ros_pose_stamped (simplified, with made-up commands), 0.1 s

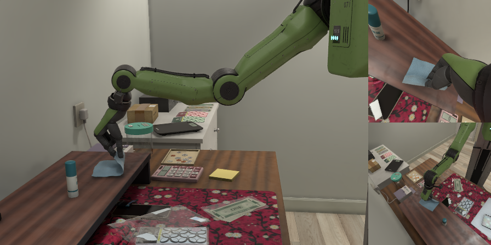R 645 -275 901, -32 8 -94, 87 -37 -33, 0, tips 14 40 125, 17 52 126, 6 45 63, -10 43 56. Camera 654 878 1258, -17 -96 -23, -98 18 -3
pose: {position: {x: 0.6455, y: -0.2752, z: 0.9008}, orientation: {x: -0.820, y: -0.547, z: 0.113, w: 0.125}}
gripper: {position: 0.0000}
thumb: {thumb_x: 0.0145, thumb_y: 0.0398, thumb_z: 0.1251}
index: {index_x: 0.0169, index_y: 0.0523, index_z: 0.1259}
middle: {middle_x: 0.0065, middle_y: 0.0448, middle_z: 0.0626}
ring: {ring_x: -0.0102, ring_y: 0.0428, ring_z: 0.0556}

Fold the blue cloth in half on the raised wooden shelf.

pose: {position: {x: 0.6616, y: -0.2818, z: 0.8978}, orientation: {x: -0.816, y: -0.552, z: 0.116, w: 0.126}}
thumb: {thumb_x: 0.0165, thumb_y: 0.0541, thumb_z: 0.1203}
index: {index_x: 0.0194, index_y: 0.0388, index_z: 0.1210}
middle: {middle_x: 0.0065, middle_y: 0.0448, middle_z: 0.0625}
ring: {ring_x: -0.0102, ring_y: 0.0427, ring_z: 0.0558}
